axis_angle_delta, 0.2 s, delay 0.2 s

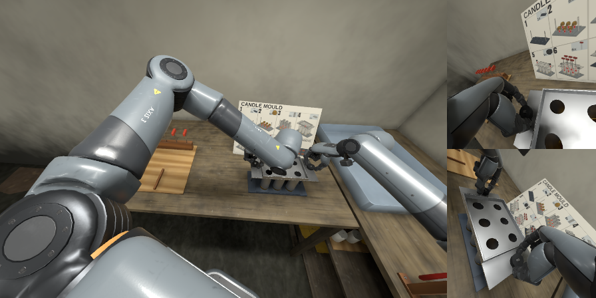R 655 -115 153, -1 -2 -100, 55 83 -2, 12, tips 16 26 123, 25 66 125, 6 43 74, -13 40 66. L 556 107 153, -1 0 -100, -38 -93 0, 14, tips 16 -24 124, 25 -64 125, 6 -44 74, -13 -40 66. Base. Head 27 45. Camera 124 37 647, 63 32 -70, 46 -89 0

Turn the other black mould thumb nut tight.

right position: -0.2 -0.2 -0.1; rotation: -0.01 -0.02 -1.00 46.5; gripper: 0.0; thumb: 0.2 1.5 -0.3; index: -0.1 -1.4 -0.4; middle: 0.0 0.0 -0.5; ring: 0.0 0.0 -0.4
left position: 0.3 0.1 0.0; rotation: -0.02 0.00 -1.00 46.4; gripper: 0.0; thumb: 0.1 -1.3 -0.2; index: -0.1 1.0 -0.3; middle: 0.0 0.0 -0.5; ring: 0.0 0.0 -0.4
base: 0.0 0.0 0.0
